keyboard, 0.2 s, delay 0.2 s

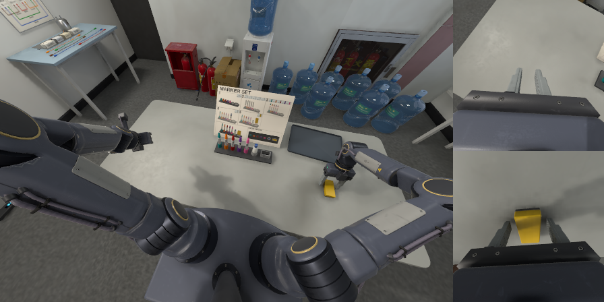R 527 741 288, -8 94 -34, 97 0 -23, 70. L -376 555 433, -13 79 60, 98 0 21, 25. Base. Head 14 56. Camera 760, 0 83 56, 100 0 0

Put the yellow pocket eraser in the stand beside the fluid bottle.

R> a1 x46
